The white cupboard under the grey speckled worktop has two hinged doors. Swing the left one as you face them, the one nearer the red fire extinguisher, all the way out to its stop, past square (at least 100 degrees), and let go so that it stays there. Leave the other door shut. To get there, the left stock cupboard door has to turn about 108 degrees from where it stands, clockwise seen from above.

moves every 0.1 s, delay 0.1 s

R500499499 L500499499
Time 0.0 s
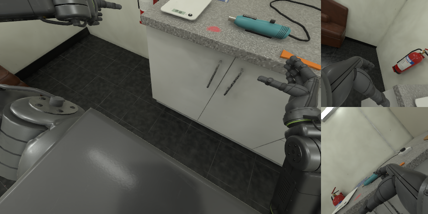C560 R575563313451504587586483548081t513490603i518589604m503590605r489590602l476588586e578621211 L458557373553544573584468457080t513510603i518411604m503411605r489410602l476412586e391526294

R500498499 L500497499
R500493499e500494500 L500493499e500494500
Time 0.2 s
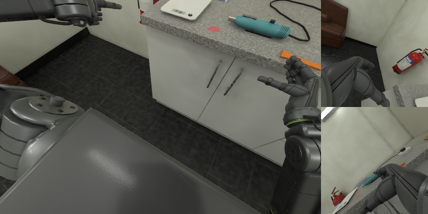C560 R575563313451504587586483548081t513490603i518589604m503590605r489590602l476588586e578621211 L458557373553544573585468457080t513510603i518411604m503411605r489410602l476412586e391526294

R500486499e500486499 L500486498e500486500
R501478498e500478499 L501478498e500478501
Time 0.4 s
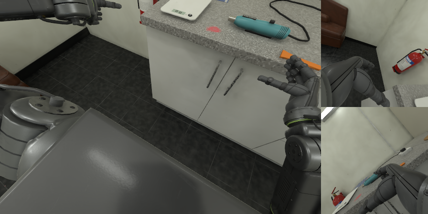C560 R575563313451504587586483548081t513490603i518589604m503590605r489590602l476588586e579621212 L458556373553544572584468457080t513510603i518411604m503411605r489410602l476412586e391526294

R501472498e501474501 L501471498e500474500
R501467498e502472505 L501466499e500473500
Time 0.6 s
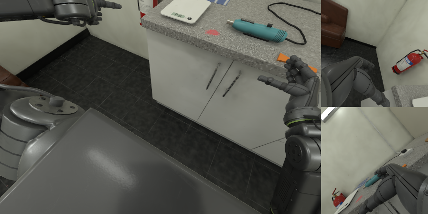C560 R575563313451504587586483548081t513490603i518589604m503590605r489590602l476588586e579621212 L458557373553544573585468457080t513510603i518411604m503411605r489410602l476412586e391526293

R500468499e502472504 L500467499e500473500
R500470499e501472502 L500469499e500473500
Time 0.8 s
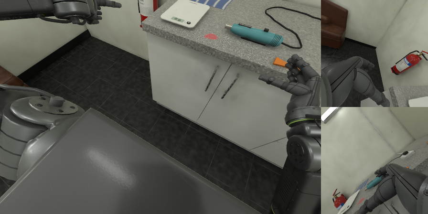C560 R575562313451504587586483548081t513490603i518589604m503590605r489590602l476588586e579622212 L458555373553544572584468457080t513510603i518411604m503411605r489410602l476412586e391527294

R500472499e500472500 L500472499e500473500
R500472499e500472500 L500472499e500472500
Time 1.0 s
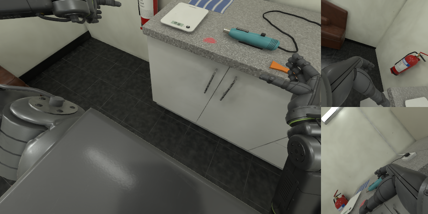C560 R575561313451504587586483548081t513490603i518589604m503590605r489590602l476588586e579622213 L458555373553544572584468457080t513510603i518411604m503411605r489410602l476412586e391527293

R500472499e500472500 L500472499e500472500
R500472499e500472500 L500472498e500472500
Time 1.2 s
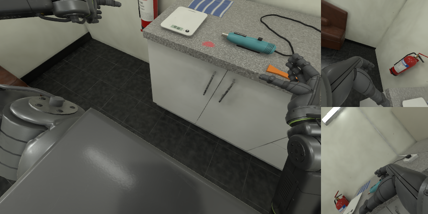C560 R575561313451504587586483548081t513490603i518589604m503590605r489590602l476588586e579622213 L458555373553544572584468457080t513510603i518411604m503411605r489410602l476412586e391527293

R500471498e500472500 L500471498e500472500
R501472498e499472499 L500471498e500473500
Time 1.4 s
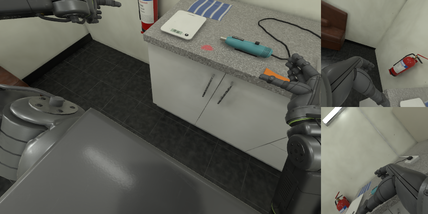C560 R575561313451504587586483548081t513490603i518589604m503590605r489590602l476588586e579622213 L458555373553544572585468457080t513510603i518411604m503411605r489410602l476412586e391527293

R501471498e500472500 L500470499e500472500
R501472499e500472500 L501471499e500473501
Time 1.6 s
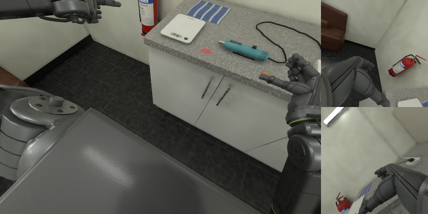C560 R575561313451504587586483548081t513490603i518589604m503590605r489590602l476588586e579622213 L458555373553544572585468457080t513510603i518411604m503411605r489410602l476412586e391527293

R500472499e500472500 L501471499e500472501
R500475499e499473497 L501474498e500473501
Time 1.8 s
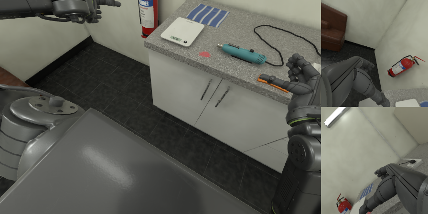C560 R575561313451504587586483548081t513490603i518589604m503590605r489590602l476588586e579622213 L458555373553544572584468457080t513510603i518411604m503411605r489410602l476412586e391527293

R500480498e497475494 L500480498e500475501
R500487498e497483495 L500487498e500483501
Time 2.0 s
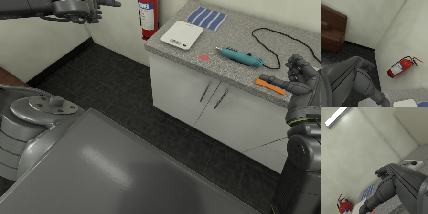C560 R575562313451504587586483548081t513490603i518589604m503590605r489590602l476588586e579622213 L458556373553544573585468457080t513510603i518411604m503411605r489410602l476412586e391527293

hold
hold
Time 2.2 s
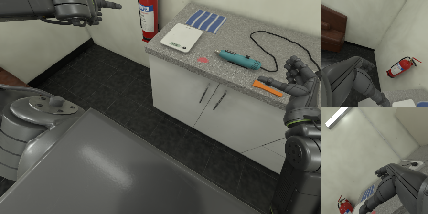C560 R575563312451504587586483548081t513490603i518589604m503590605r489590602l476588586e579621211 L458557373553544573585468457080t513510603i518411604m503411605r489410602l476412586e391526294

hold
hold
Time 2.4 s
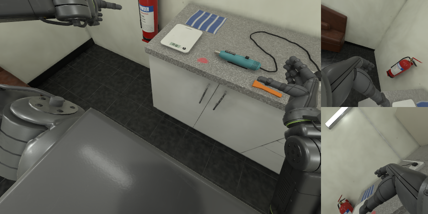C560 R575563313451504587586483548081t513490603i518589604m503590605r489590602l476588586e578621211 L458557373553544572585468457080t513510603i518411604m503411605r489410602l476412586e391526294

hold
L500504498498504501500t500499500i500501500m500501500r500501500l500501500
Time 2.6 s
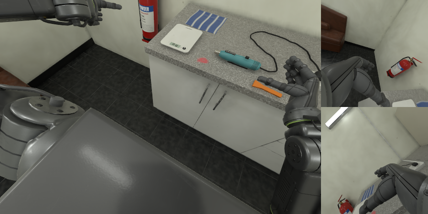C560 R575563313451504587586483548081t513490603i518589604m503590605r489590602l476588586e578621211 L458557373553544572585468457080t513510603i518411604m503411605r489410602l476412586e391526294

L500511499496508501500t500494501i500506501m500507500r500507500l500505503
L500518499493513502500t500489501i500512501m500512500r500512500l500508504
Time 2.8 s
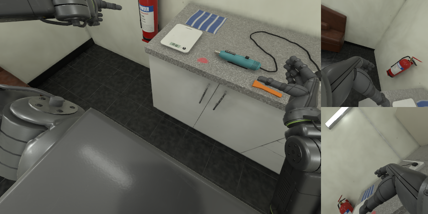C560 R575563312451504587586483548081t513490603i518589604m503590605r489590602l476588586e578621211 L458558373555545571584468456080t513510603i518412605m503411605r489411602l477413586e391526293

L500522499491516502500t500485501i500514501m500512500r500512500
L501525498489519502500t500491500i500508500m500507500r500506500l500505502
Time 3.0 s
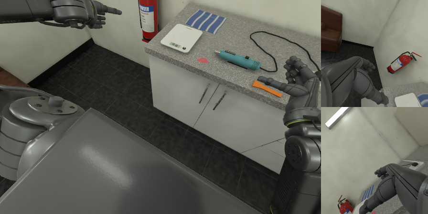C560 R575563312451504587586483548081t513490603i518589604m503590605r489590602l476588586e578621211 L458561373559548565580467451070t513502604i518420605m503419605r489419602l476418589e391525292

L502528498489520502500t500490500i500504500m500502500r500506500l500506502
L504530498489521502500t500499500m500502500r500502500
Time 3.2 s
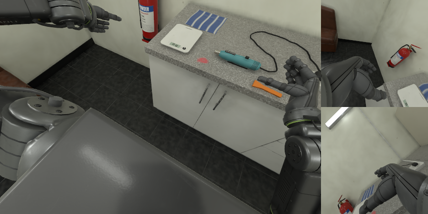C560 R575563313451504587586483548081t513490603i518589604m503590605r489590602l476588586e578621211 L458565373564551557577465446059t513496605i518426606m503423605r490423602l476420590e391523290

L505531498490522501500t500494500i500502500r500504500
L506532497490522500500t501484499i500508500m500505500
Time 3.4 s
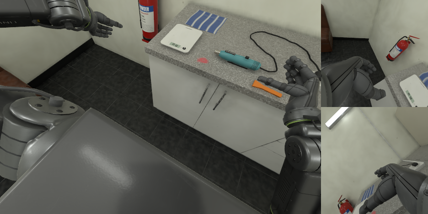C560 R575563313451504587586483548081t513490603i518589604m503590605r489590602l476588586e578621211 L459571373571556543568462438055t513493605i518426606m503424605r490425602l476425591e391523289

L507533497492522500500t499500500i500499500m500501500
L509535496493523499500t500505500i500499500m500502500
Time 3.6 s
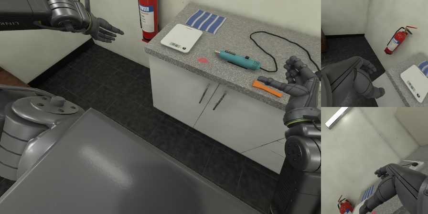C560 R575563313451504587586483548081t513490603i518589604m503590605r489590602l476588586e578621211 L460576372574558533562459433049t513489605i518429606m503426605r490427602l476425591e391522290

L512537495495523498500
L515539494497523496500
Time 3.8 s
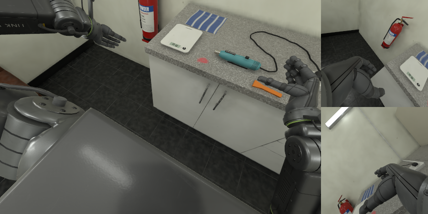C560 R575563313451504587586483548081t513490603i518589604m503590605r489590602l476588586e578621211 L462583371579559518550454427051t513491605i518428606m503427605r490427602l476425591e392523292

L517542493499523495500
L521544492502522493500
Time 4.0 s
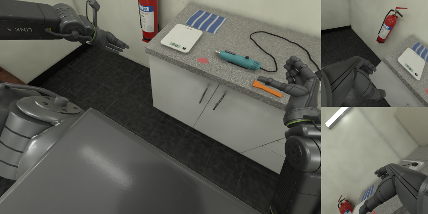C560 R575563312451504587586483548081t513490603i518589604m503590605r489590602l476588586e578621211 L464588370581558509542452423053t513493605i518428606m503427605r490427602l476425591e392526295

L524545491505522492500
L528547490508520490500
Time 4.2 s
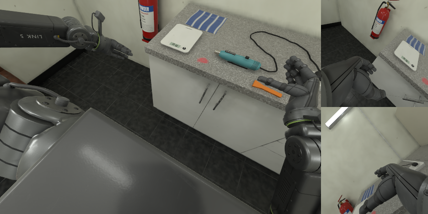C560 R575563312451504587586483548081t513490603i518589604m503590605r489590602l476588586e578621211 L469597368584553495526451417053t513493605i518428606m503427605r490427602l476425591e392530299

L531547489510517490500
L531541490511513491500
